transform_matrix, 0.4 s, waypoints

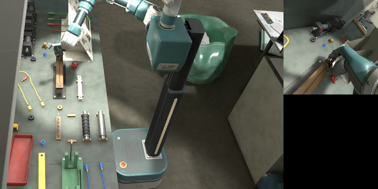R 543 -218 94, -1 -1 -100, 33 -94 1, 18, tips 15 30 124, 24 62 125, 6 63 125, -10 43 56, -22 42 51. Base. Camera 574 1259 1389, -25 -65 -72, -97 18 18
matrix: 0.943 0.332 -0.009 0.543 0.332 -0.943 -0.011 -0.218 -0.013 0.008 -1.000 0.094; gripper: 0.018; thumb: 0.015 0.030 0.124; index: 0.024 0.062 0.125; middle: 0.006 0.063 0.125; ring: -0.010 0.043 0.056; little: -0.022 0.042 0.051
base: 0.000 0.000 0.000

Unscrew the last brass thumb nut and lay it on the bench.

matrix: 0.332 0.943 -0.003 0.543 0.943 -0.332 -0.005 -0.218 -0.006 -0.001 -1.000 0.094; gripper: 0.004; thumb: 0.016 0.049 0.118; index: 0.023 0.056 0.123; middle: 0.006 0.053 0.121; ring: -0.010 0.042 0.056; little: -0.021 0.042 0.051
base: -0.001 -0.001 0.000
